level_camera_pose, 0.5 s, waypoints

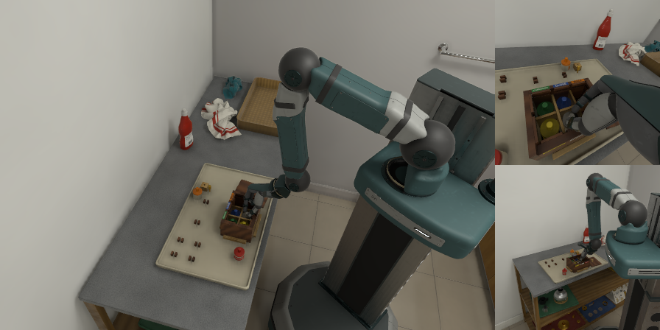R 64 973 760, -34 88 -33, -49 14 86, 5, tips 15 32 124, 16 61 126, 7 44 71. Base. Camera 1047, 4 70 71, 100 -6 0
R516743440466588467451514586005t500500500i500500500m500500500 B500500500

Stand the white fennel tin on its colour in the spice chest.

R516739440467588467451513586005i499502500m500500502
